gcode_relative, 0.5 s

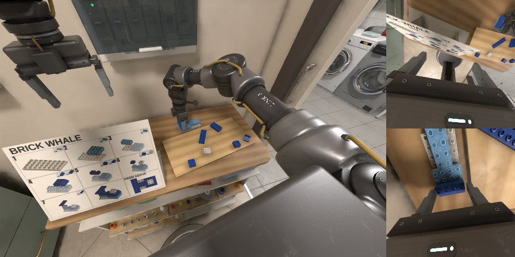R 648 -191 44, 0 0 -100, -100 1 0, 73. L 497 101 402, 0 0 -100, 0 -100 0, 110. Head -24 48. Camera 123 -32 599, 61 -27 -74, -41 -91 0

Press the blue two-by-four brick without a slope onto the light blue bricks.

T1 G91 G1 X-0.7 Y-1.8 Z27.2 A0.0 B0.0 C0.0 S77.4
T2 G91 G1 X-0.1 Y-0.2 Z0.0
